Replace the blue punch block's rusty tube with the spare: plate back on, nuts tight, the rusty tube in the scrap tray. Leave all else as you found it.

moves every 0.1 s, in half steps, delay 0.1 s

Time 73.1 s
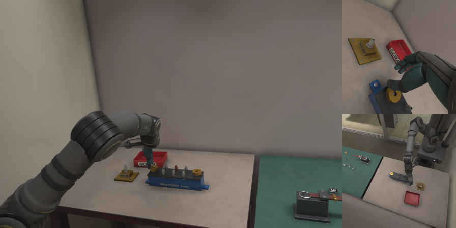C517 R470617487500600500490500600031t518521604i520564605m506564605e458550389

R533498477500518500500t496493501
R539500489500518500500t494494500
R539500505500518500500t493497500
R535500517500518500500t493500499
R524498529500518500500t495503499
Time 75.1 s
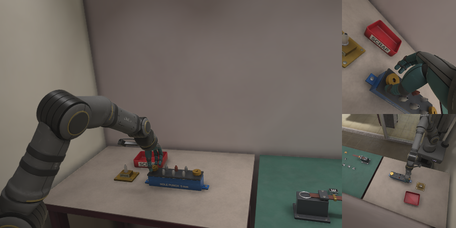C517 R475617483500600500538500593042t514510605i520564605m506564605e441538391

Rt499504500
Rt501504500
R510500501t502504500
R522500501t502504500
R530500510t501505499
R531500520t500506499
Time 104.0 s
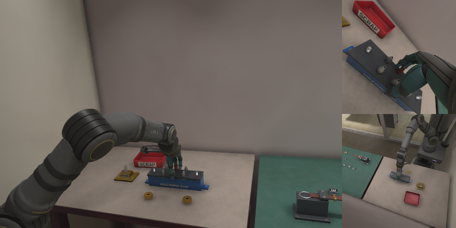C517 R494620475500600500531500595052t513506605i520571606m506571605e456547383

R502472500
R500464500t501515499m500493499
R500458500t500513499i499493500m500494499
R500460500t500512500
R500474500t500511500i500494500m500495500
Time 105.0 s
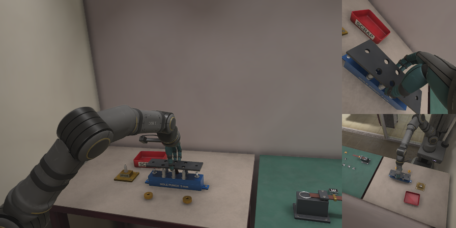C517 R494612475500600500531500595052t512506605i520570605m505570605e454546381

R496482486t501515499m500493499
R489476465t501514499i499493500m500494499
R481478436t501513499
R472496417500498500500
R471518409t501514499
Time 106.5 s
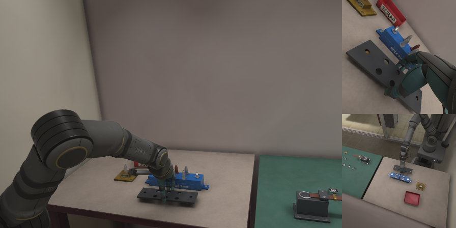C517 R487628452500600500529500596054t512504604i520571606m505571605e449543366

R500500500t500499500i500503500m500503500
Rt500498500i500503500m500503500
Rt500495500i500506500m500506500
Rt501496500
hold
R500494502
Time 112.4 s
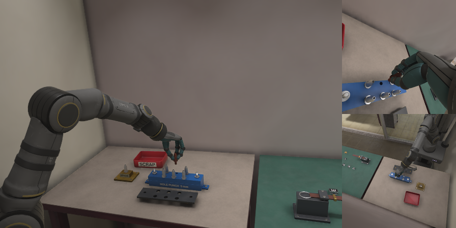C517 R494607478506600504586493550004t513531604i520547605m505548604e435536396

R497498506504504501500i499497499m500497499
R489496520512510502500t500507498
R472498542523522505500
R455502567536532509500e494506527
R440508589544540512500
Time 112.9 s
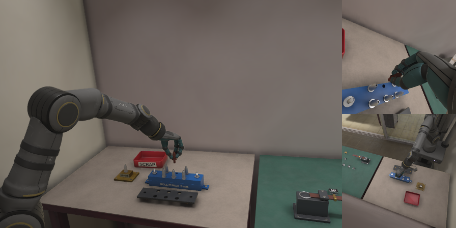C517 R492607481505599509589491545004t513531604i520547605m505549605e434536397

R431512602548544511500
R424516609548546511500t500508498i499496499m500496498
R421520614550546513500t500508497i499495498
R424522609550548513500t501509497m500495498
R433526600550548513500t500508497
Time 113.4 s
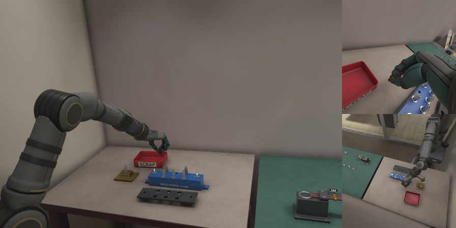C517 R478609503504592540599490512004t513531604i520547605m505549605e431540409

R445528582546542512500t500507498i499496499m499496498
R460528560540534509500e489542554
R477522538527524506500
R488512518
R497504506506506501500t500504499i500498499m500498499
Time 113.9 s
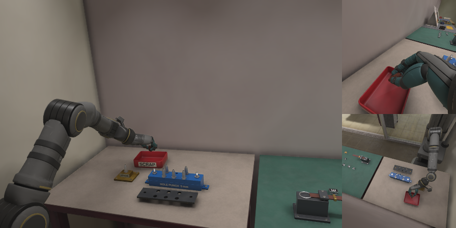C517 R467615521513576564598499482004t513531604i520546605m505548604e428549422

hold
hold
hold
R500518502
R501536506
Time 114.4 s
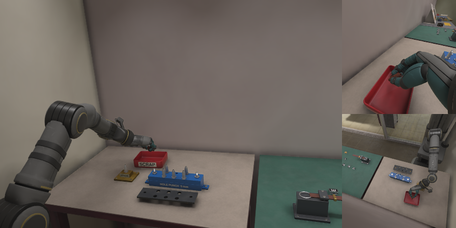C517 R466615522514574565598500479004t513530604i520546605m505548604e428550423

R499548510
R499544510
R501538508
R501532504t500504499i499499500m500499500
R501520504t500501500i500499500
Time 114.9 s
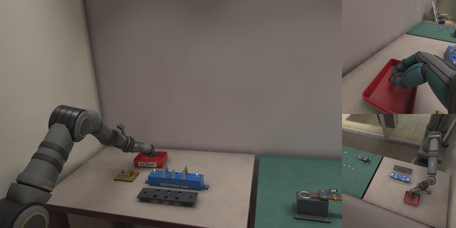C517 R466623523514574565598500479004t513530604i520546605m505548604e428554427

Rt500499500i500501500m500501500
Rt500499500
Rt500498500i500502500m500502500
Rt500497500i500503500m500503500
Rt500494500i500507500m500506500
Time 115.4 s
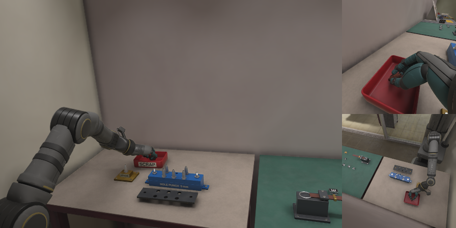C517 R466626524514574565598500479008t513529605i520548605m505550605e428555428

Ri500507500m500506500
Rt500496500m500503500
Ri500503500
Rm501500501
hold
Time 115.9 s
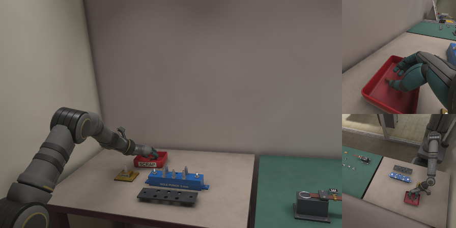C517 R466626524514574565598500479021t512523605i520556605m505556605e428555428

hold
R499484496
R499470492498498500500
R494460483492490497500
R486462474483478494500
R472462459472464490500
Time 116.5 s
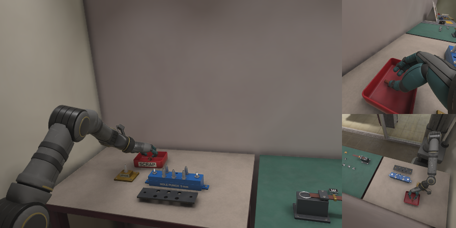C517 R466622523513575565598499480021t512522605i520556605m506556606e428553426

R462464445462452485500
R450466432453444484500
R445470427451440483500
R443474427451440483500
R446480431451440483500
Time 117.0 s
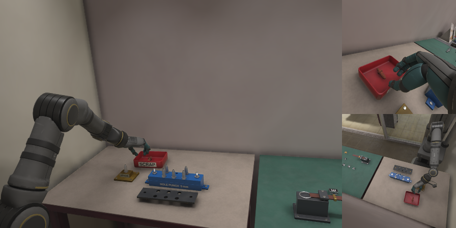C517 R457616511503589545598489516021t512522605i520556605m506556606e426541414

R451486440451440483500
R459492451451442483500
R469498464458450486500
R478504475466460489500
R490506485481476495500
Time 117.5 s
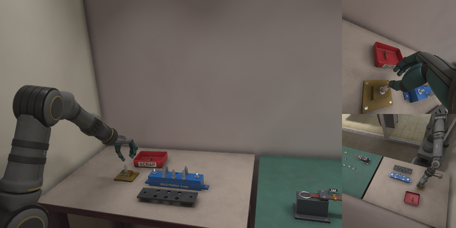C517 R447613497503599513580490559021t512522605i520556605m506556606e422534403

R495502495492488497500
hold
hold
R502500500
R502502500
R500512500
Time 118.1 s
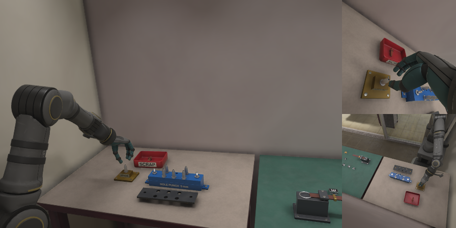C517 R445614495505600505573493568021t512522605i520556605m506556606e422534403

R498524500
R498534500
R498538498
R498534500e514508514
R500526500t500504500i500497500m500496500
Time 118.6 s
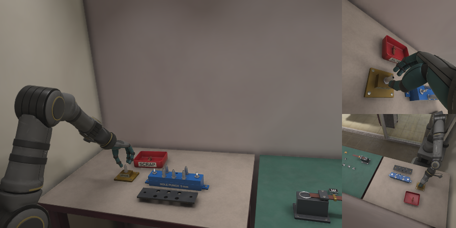C517 R445618495505600505573493568021t512522605i520556605m506556606e423535405

R502518500t500506500i500495500m500494500
R502510500i500495500m500494500
Rt500505500i500494500m500495500
Rt500503499i499498499m500498499
Rt501507498i499496499m499496498
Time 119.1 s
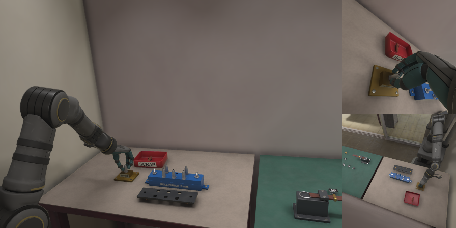C517 R445622495505600505573493568009t513528605i520551606m506550606e425536406

Rt501512496i499495498m499494497
Rt501509497
hold
R500492500t500507498
R500484500m500497499
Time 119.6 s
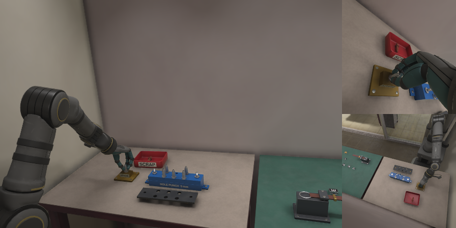C517 R445623495505600505573493568004t513531604i520549605m505547605e425536406

R502476500
R506470499
R521462493500502500500
R540454486500504500500
R571446476498510500500
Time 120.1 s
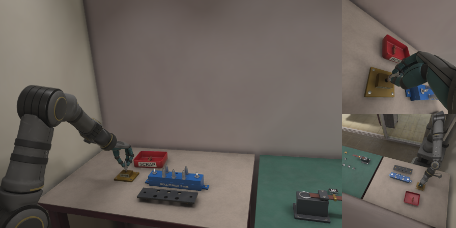C517 R446618495505600505573493567004t513531604i520549605m505547605e424535404

R598442466498512500500
R619444459500514500500
R627450456500514500500
R631458455500516500500
R633468455500516500500
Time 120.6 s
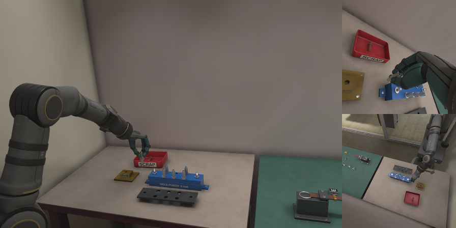C517 R465606488505600504579493561004t513531604i520549605m505547605e425533397

R629486456500516500500
R618504459500514500500
R589526469500512498500
R556542480500510498500
R527546490
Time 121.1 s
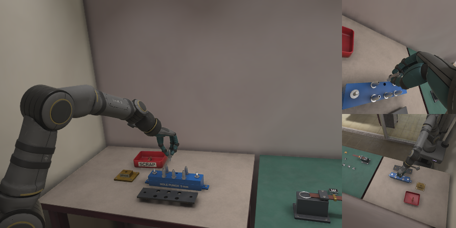C517 R491604480505600504585493552004t513531604i520549605m505547605e431534397

R510542497
R502534500e515508504
R500526500e512506502
R500516500e508504501
R500508500
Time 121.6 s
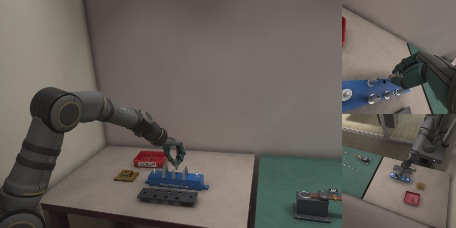C517 R495613478506600503586493550004t513531604i520549605m505547605e435537399

hold
hold
hold
R500502500
R500506500
R500510500t499508497i499495498
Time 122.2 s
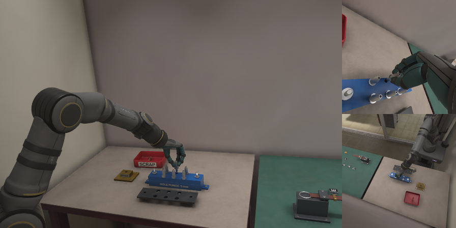C517 R494614478506600503586493550004t513531604i520549605m505547605e435537399

R500510500
R500510500
R500510500
hold
hold
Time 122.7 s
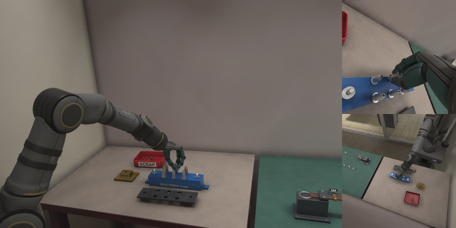C517 R494616478506600503586493550004t512531604i520548604m505547605e435537400

Rt501509497
Ri499495498
Rm500496498
Ri499494498
R500504500t501510497
R500508500
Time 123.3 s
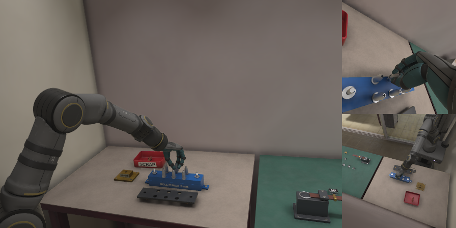C517 R494616478506600503586493550004t512531604i520548604m505547605e435537400

R500514500
R500514500t501511496m500495498
R500510500
hold
hold
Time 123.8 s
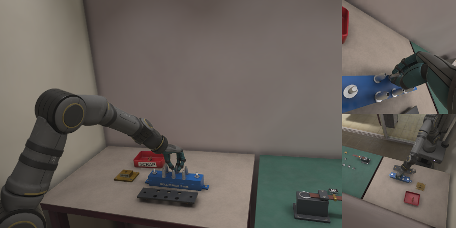C517 R494619478506600503586493550003t512532604i520548604m505547605e436538400

Rt501509497i498494498m500496498
hold
Rt501505498i499497499m500498499
Rt500501500i501500500m500499500
R502498500t500499500i501501500m500501500
Rt500499500i500502500m500502500
Rt500498500i500502500m500503500
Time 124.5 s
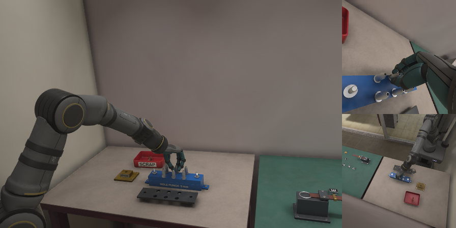C517 R494619478506600503586493550006t512530604i521549605m506548605e436538400

Rt500497500i500503500m500503500
R500488500t500495500i500505500m500506500
R500470500t501495500
R500456498500496502500t501495500i500504500m500505500
R499456494500490502500t501491500i500508500m500508500
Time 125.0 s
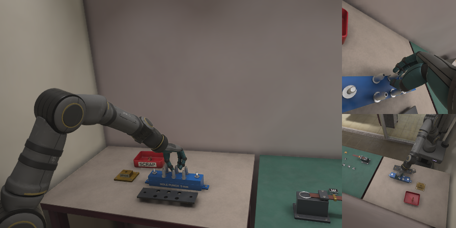C517 R494617478506600503586493550016t512525604i520554605m506554605e435537400

R498462486498482502500t500487500i500513500m500513500
R495470477498474502500t500483500i500517500m500516500
R489478465498468502500t500482500i499517500m500517500
R485486450498466502500
R483494438496464503500
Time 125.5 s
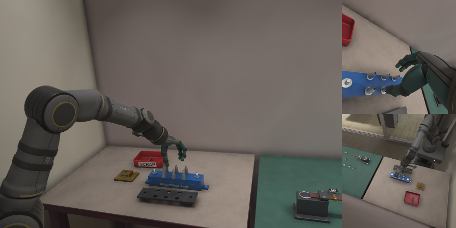C517 R493609475504600503579495562054t512507604i520573605m506573605e434534393

R480504430496464503500
R480518428496462503500
R480528430496462503500
R485534437496464503500
R489538447496464503500e536514438
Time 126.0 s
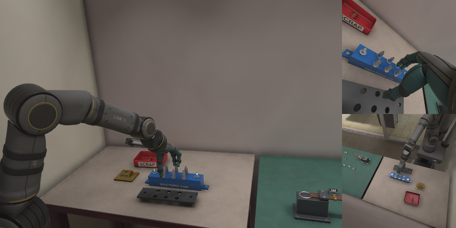C517 R489611461502600502560497580067t513500604i520579605m506579605e430531382

R491538461498464502500
R494538473498462502500
R496534484498466502500
R499528492498472502500
R499520496498482502500
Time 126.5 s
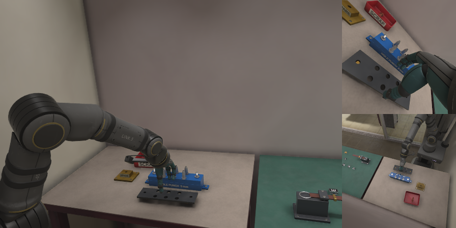C517 R487619452501600501536499593067t513500604i520579605m506579605e439536370

hold
hold
hold
hold
R501510504
R501522504500498500500
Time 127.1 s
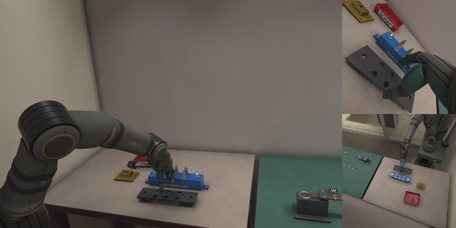C517 R486621452500600500529500596067t513500604i520579605m506579605e443538368

R501532504
R502534502t500504500i500496500m500497500
R500524502t500506500i500494500m500495500
R500514502t500506500i500494500m500495500
Rt500506500i500495500m500495500
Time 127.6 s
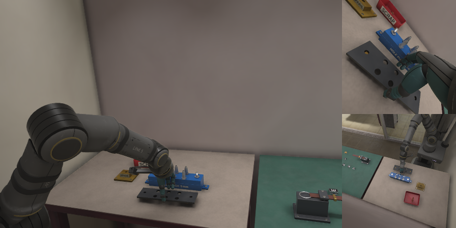C517 R487627452500600500528500596061t513503604i520575605m506576605e446540369

Rt500502500i500499500m500499500
Rt500510500i500495500m500497499
R502500500t501521498i500490500m499491499
Rt502528496i499486499m499488498
Rt502524496i499487499m500489498
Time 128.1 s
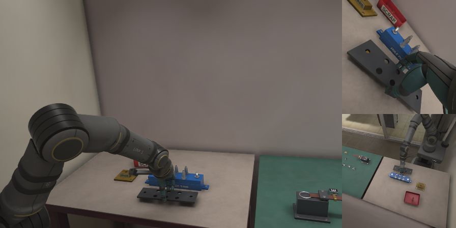C517 R487627452500600500528500596052t512508604i520572605m505572605e447540369

Rt502522497i499486499
Rt501518498i499489500m500491499
Rt501515499i500490500m500493500
Rt501512499i500492500m500494500
Rt501511499i500493499m500495499
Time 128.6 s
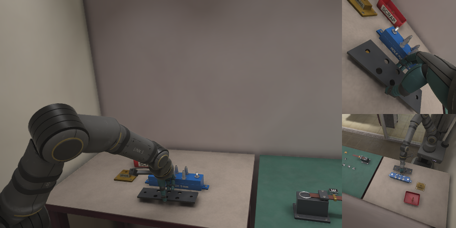C517 R487627452500600500528500596052t512508605i520572605m506572605e447540369

R500496500t501512499i499492499m499494499
R500486500t501514499i499491500
R500470502i499492500
R501452506t501513499
R504434516500502500500
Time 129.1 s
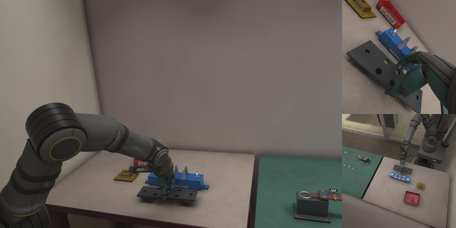C517 R487625452500600500528500596052t512507604i520572605m505572605e446540369

R508420529
R515424548t501514499m500494499
R522438570500502500500
R528464583
R529486591500504500500
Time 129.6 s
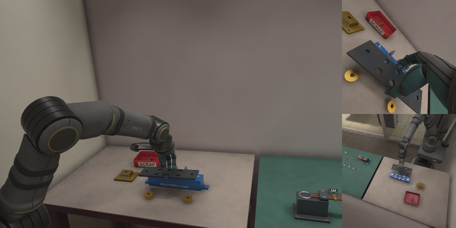C517 R489610461500600500529500596052t513507604i520572605m505572605e443537373

R525506579
R518516560
R511516537
hold
R503502506
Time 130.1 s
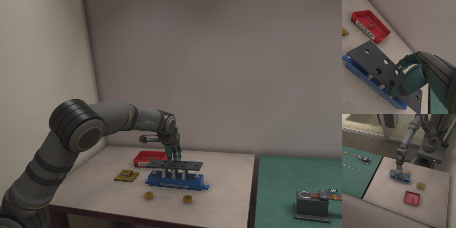C517 R493612475499600500530500595052t513507604i520572605m505572605e450542384

hold
hold
R500506500
R500512500
R500518498
R500520498
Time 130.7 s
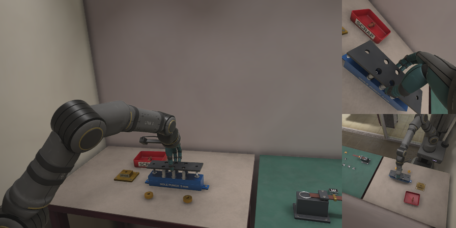C517 R494613475500600500530500595052t513507604i520572605m505572605e450543385

R500520498
R500520500
R500518500
R500516502
R500514500
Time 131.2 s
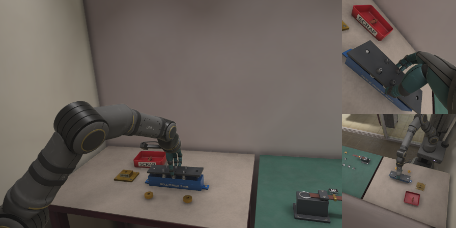C517 R494617475500600500530500595052t513507604i520572605m505572605e451544385

R500514500
R500514500
R500512500
R500508500
hold
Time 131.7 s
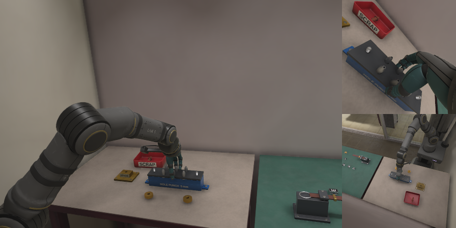C517 R494620475500600500530500595052t512507604i520572605m505572605e452544386

hold
Rt501511500i499494500m500496500
R500500500t500504500i500498500m500499500
Rt500499500i500501500m500501500
Rt500499500i500501500m500501500
Rt500498500i500502500m500502500
R500496502t500498500i500503500m500503500
R500486502t500494500i500506500m500506500
R500474502t500495500m500504500
R500462500
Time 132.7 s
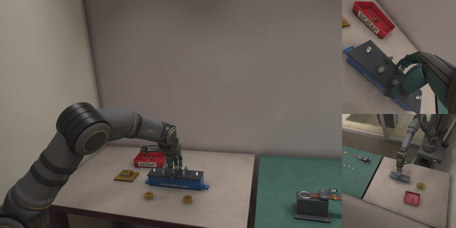C517 R494620475500600500530500595061t512503605i520576605m505576605e452544386

R500456498t500503500i500497500m500497500
R493448493500498500500t500509500i500491500m500491500
R482444486500496500500t500512500i500488500m500488500
R459454469500492500500t500507500i500494500m500493500e466474462
R437476452500488500500t501509499i500496500m500496499
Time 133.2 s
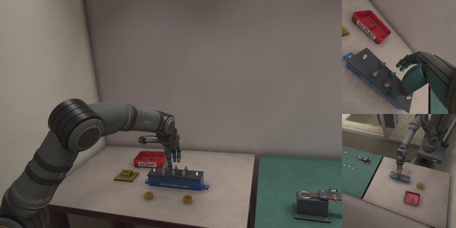C517 R493612474500600500530500595055t512505605i520573605m505572605e449541384

R418510435500486500500t501500500m500498500
R409540428498484500500t500501500
R414564433498484500500t501515498i500491499m500491499
R430576445498484502500t500502500i500498500m500499500
R453570464500488502500t500508499i500495499m500496499
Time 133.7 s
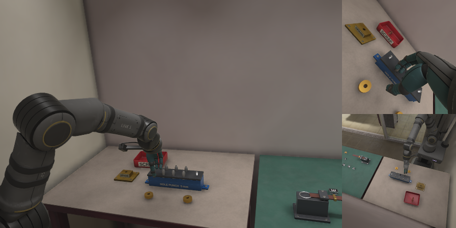C517 R477613461501600500520500598037t513515604i520565605m505564605e439535372

R475558481500490502500t499494501i500502501m500503501
R489536493i500502500
hold
Rm500501500
hold
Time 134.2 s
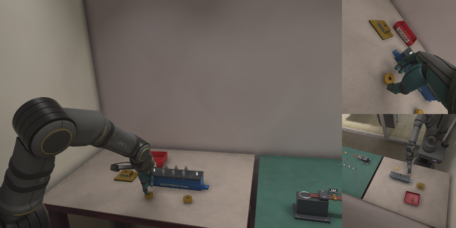C517 R470624457500600500513500599037t512515605i520564605m505564606e441537369

hold
R502508502
R503518504
R503526504
R501528504
R500522502
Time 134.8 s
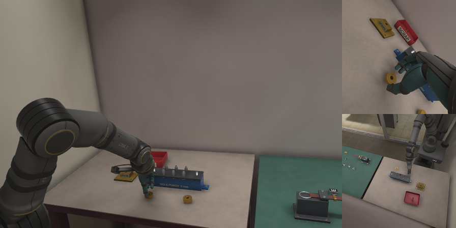C517 R470625457500600500513500599038t512514605i520564605m505565605e442538370

R500518500t500504500i500498500m500497500
Rt500506500i500496500m500495500
R500506500t500506500i500496500m500495500
Rt500505500i500496500m500495500
Ri500496500m500496500
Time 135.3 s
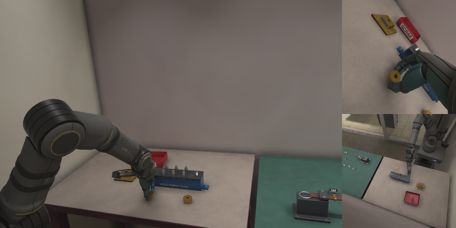C517 R470630457500600500514500599029t512519605i520561605m505560605e444539371

Rt500501500i500498501m500499500
Rt501508498i500499500m500497499
Rt501515496i500496499m500494498
R502498502500498500500i499495498m500493497
R502486502500490500500t501512497
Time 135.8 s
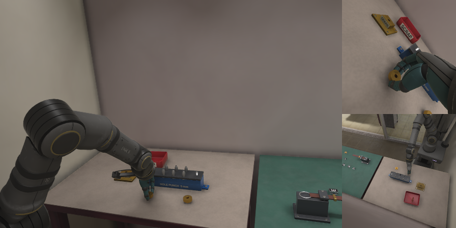C517 R470630457500600500514500599023t513523604i520559605m505558605e444539371

R503468506500480500500i499493499m500492498
R505444520500464500500t501513497i500493499
R507428537500452500500t501514496
R513424563500444500500t500512497m499494498
R516430585500442500500t500510498i499496499m499495498
